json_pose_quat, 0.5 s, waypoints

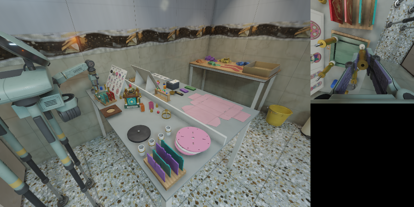R 519 423 145, 0 -1 -100, -97 -26 0, 18. Base. Camera 265 -942 663, 51 70 -51, 79 -61 -4
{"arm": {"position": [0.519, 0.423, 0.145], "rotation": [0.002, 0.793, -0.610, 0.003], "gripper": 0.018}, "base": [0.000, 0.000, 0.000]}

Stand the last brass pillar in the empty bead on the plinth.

{"arm": {"position": [0.519, 0.423, 0.094], "rotation": [0.002, 0.793, -0.609, 0.004], "gripper": 0.010}}
